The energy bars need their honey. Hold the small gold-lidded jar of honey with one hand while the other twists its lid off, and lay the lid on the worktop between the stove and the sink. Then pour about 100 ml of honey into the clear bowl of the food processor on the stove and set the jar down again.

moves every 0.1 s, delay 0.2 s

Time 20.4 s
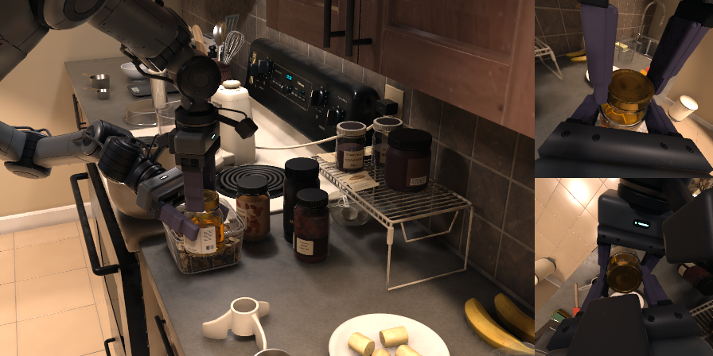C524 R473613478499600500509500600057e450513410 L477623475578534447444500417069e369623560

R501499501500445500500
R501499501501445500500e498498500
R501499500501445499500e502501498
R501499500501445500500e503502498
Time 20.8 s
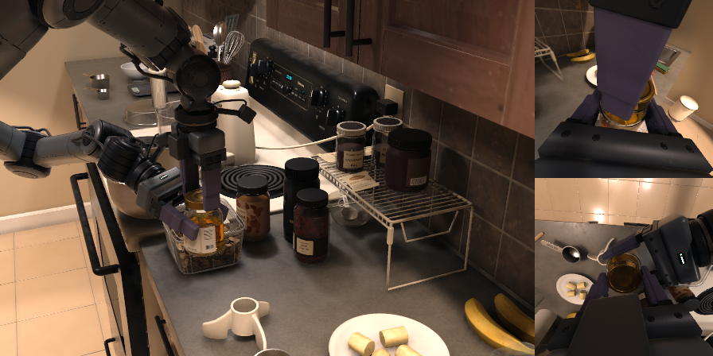C524 R474613478499600500432500574057e449513410 L478622475578534448444500417069e369623560

R501499501500445500500e499499500
R501499501501445500500e499499500
R500498501501445500500e500500498
R501497501501445500500e498498499
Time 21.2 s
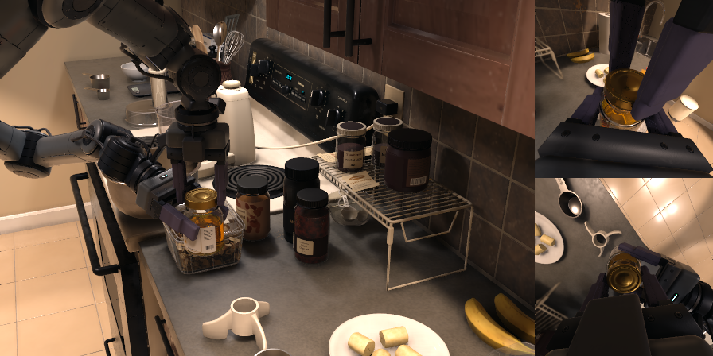C524 R474612478500600499400500499057e449513410 L478622475578534448444500417069e369623560

R501496501501445500500e498498499
R500495501501446500500e496495500
R500496501500453500500
R500498500500464500500
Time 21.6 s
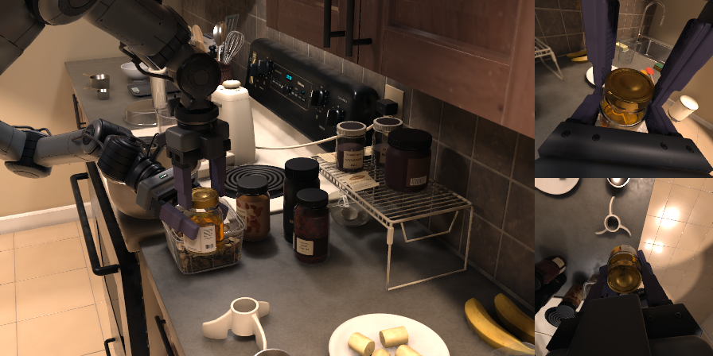C524 R474612478500600500433500426057e448512410 L477622475578534448444500417069e370623560

R500499500500480500500
R501500499500493500500
R500500500
hold
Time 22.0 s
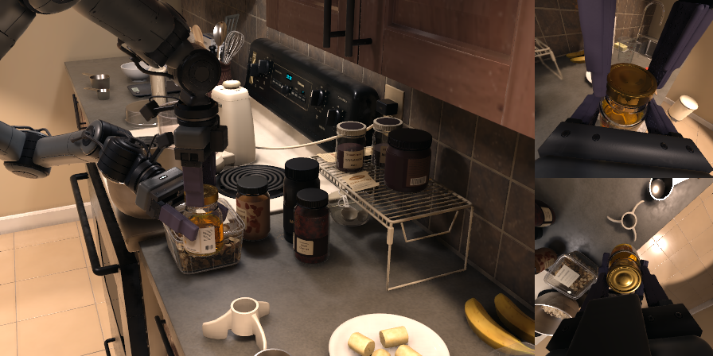C524 R474611478500600500481500402057e445509411 L477623475578534447444500417069e369623560

R500498500
R500491500
R500484501 L500499501500499500500
R501484501 L498499506500498500500
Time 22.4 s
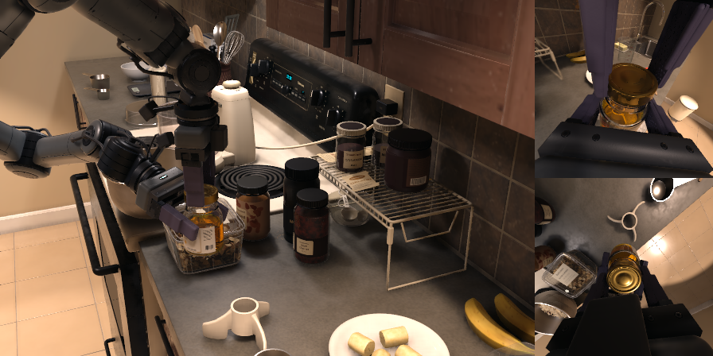C524 R474610478500600500482500402057e445509411 L477623475578534447444500417069e369623560

R500488500 L494498513500498500500
R500492500 L488498526500496500500
R500496500 L482497537500493500500
R500499500 L477496548500491500500
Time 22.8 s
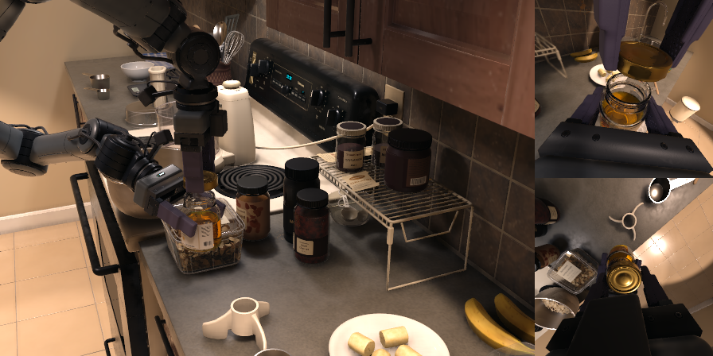C524 R474604478500600500482500402057e443507410 L475622479579534450446500416069e367622561

R500501500 L475495555500489500500
R500507502 L477493560500488500500
R500516504 L482490562500486499500
R499531508 L489486564500484499500
